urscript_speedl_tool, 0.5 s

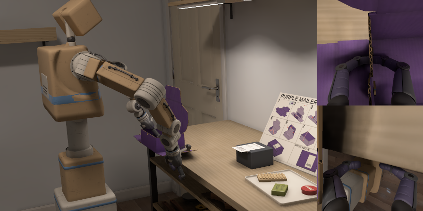R 41 668 1790, 10 87 49, 44 40 -80, 40, tips 0 -28 130, 0 28 130. L -31 616 2181, 51 84 17, 34 -1 -94, 0, tips 0 10 128, 0 -5 128. Base. Camera 1458, -1 19 98, 100 6 0

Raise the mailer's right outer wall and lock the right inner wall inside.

speedl(in_tool([0.053, -0.084, -0.092, 0.00, 0.00, 0.00]), a=5) # right
rq_move(174) # right
set_thumb([0.000, 0.000, 0.000]) # right
set_index([0.000, 0.000, 0.000]) # right
speedl(in_tool([0.000, 0.000, 0.000, 0.00, 0.00, 0.00]), a=5) # left
rq_move(255) # left
set_thumb([0.000, 0.000, 0.000]) # left
set_index([0.000, 0.000, 0.000]) # left
set_base([0.000, 0.000, 0.000])
